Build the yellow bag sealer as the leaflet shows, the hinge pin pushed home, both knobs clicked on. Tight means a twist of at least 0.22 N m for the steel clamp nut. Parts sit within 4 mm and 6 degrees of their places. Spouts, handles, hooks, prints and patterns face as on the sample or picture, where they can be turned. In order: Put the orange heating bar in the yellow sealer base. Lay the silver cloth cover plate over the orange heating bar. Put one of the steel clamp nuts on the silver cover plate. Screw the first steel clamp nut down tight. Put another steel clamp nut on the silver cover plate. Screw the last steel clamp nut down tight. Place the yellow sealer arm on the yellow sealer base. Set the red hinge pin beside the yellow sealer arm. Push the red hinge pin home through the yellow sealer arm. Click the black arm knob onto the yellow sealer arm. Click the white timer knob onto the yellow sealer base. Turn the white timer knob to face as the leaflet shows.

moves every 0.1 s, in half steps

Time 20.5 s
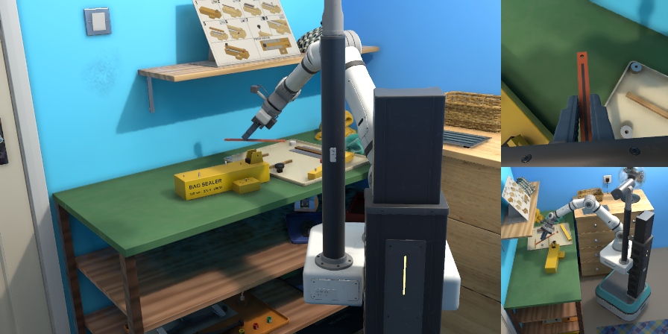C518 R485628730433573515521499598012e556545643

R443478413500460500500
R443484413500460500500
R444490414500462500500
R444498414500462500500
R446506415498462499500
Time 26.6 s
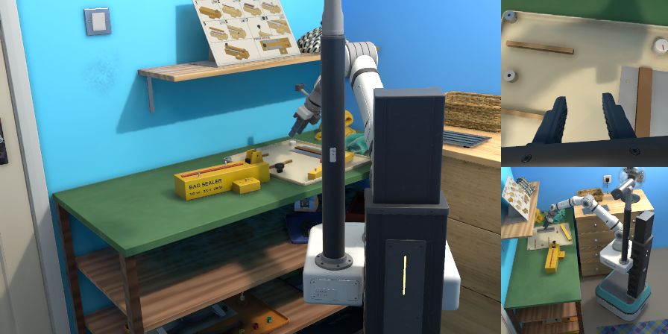C518 R533636764453582535560501580040e572556658

R572536571500530497500
R559538558500524497500
R543538542498518499500
R525530523500512500500
R510520510
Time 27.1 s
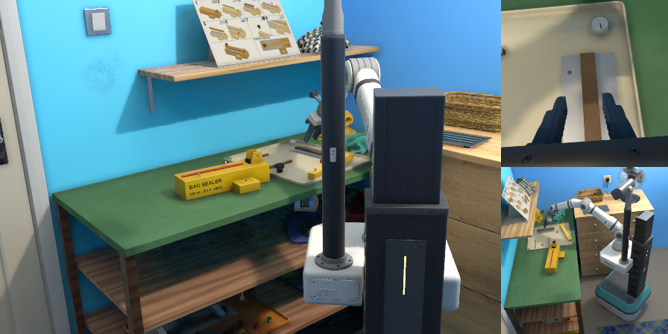C518 R549647780464583543577501564040e575568666

R503508502501502498500
hold
hold
hold
R500506500
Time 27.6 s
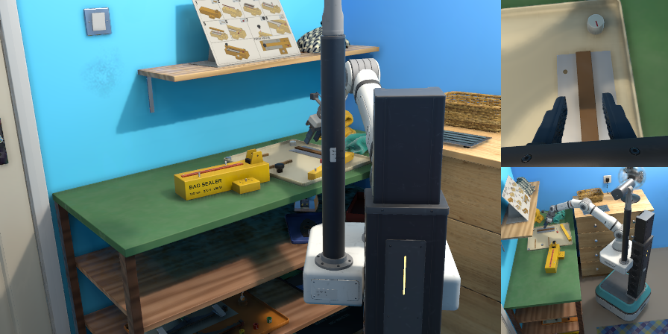C518 R550648780465583543577500564040e575568666

R503514500
R504520501
R504522501500500500490
R502528501
R500532500
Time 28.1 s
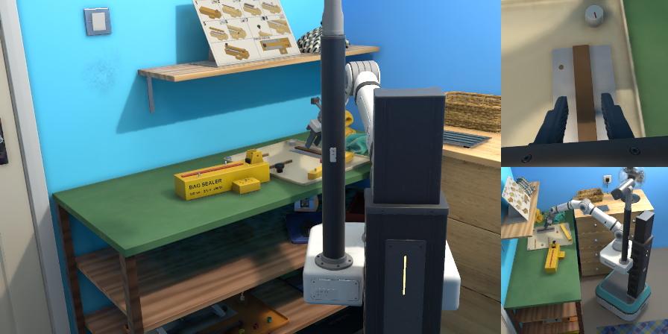C518 R550653780465583543577500564033e576570668

R500522500
hold
hold
R501498498500500500470
hold
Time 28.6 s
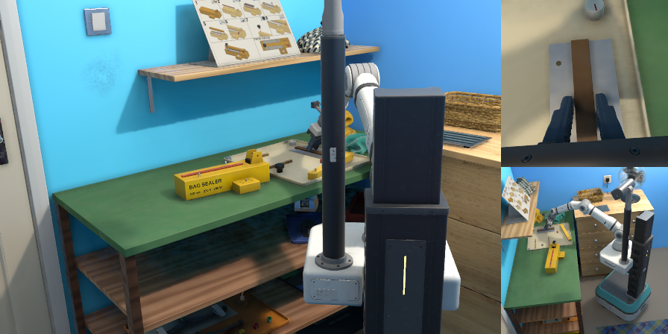C518 R550656780465583543577500564023e576572668

hold
hold
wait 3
R498490499
R498478499
R495460496500498500500
